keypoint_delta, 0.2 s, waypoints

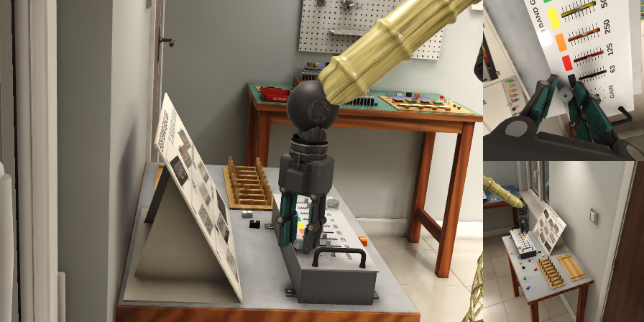R 133 438 1076, 0 100 -1, 87 0 -50, 32. Camera 517, 2 28 96, 100 -7 0

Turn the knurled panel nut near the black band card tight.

R502499498503501498496501503
